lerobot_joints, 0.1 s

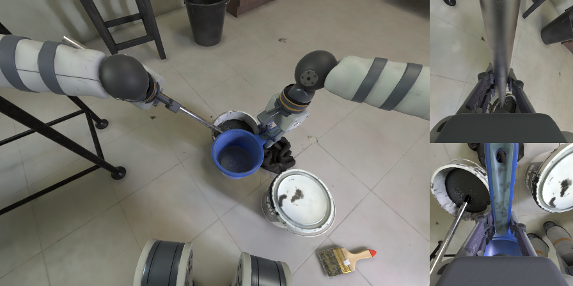R joints 126 32 82 92 -92 -73 112, 509 -105 299, -10 13 -99, -80 -60 0, 27. L joints 136 49 71 123 -141 -82 154, 562 232 376, 58 23 -78, 78 -41 47, 20. Torso joints 32. Camera 243 10 744, 45 7 -89, 15 -99 0
{"right_j1.pos": 126.2, "right_j2.pos": 31.9, "right_j3.pos": 81.9, "right_j4.pos": 91.6, "right_j5.pos": -91.5, "right_j6.pos": -72.6, "right_j7.pos": 112.1, "right_grip.pos": 22, "left_j1.pos": 136.1, "left_j2.pos": 48.9, "left_j3.pos": 71.4, "left_j4.pos": 122.8, "left_j5.pos": -140.6, "left_j6.pos": -81.9, "left_j7.pos": 153.7, "left_grip.pos": 16, "t1.pos": 32.0}

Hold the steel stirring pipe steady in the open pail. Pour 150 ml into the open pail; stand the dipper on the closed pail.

{"right_j1.pos": 126.1, "right_j2.pos": 32.1, "right_j3.pos": 82.2, "right_j4.pos": 91.4, "right_j5.pos": -90.9, "right_j6.pos": -72.6, "right_j7.pos": 111.6, "right_grip.pos": 0, "left_j1.pos": 136.1, "left_j2.pos": 49.0, "left_j3.pos": 71.5, "left_j4.pos": 123.0, "left_j5.pos": -140.6, "left_j6.pos": -81.9, "left_j7.pos": 153.7, "left_grip.pos": 0, "t1.pos": 32.0}
